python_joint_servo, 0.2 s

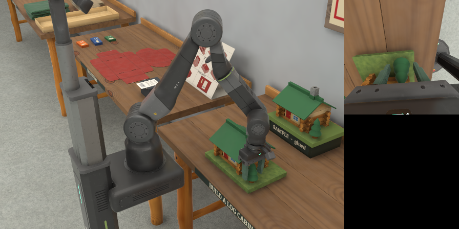R joints 34 41 102 4 39 51, 372 -277 63, 0 6 -100, -100 -3 -1, 60. Torso joints 488. Base. Camera -432 -1228 1036, 39 77 -50, 88 -47 -4
arm.servo_j([0.595, 0.713, 1.774, 0.078, 0.684, 0.888])
arm.gripper.move(0.060)
torso.move(0.488)
base.move(0.000, 0.000, 0.000)

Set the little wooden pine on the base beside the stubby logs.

arm.servo_j([0.595, 0.674, 1.770, 0.074, 0.727, 0.893])
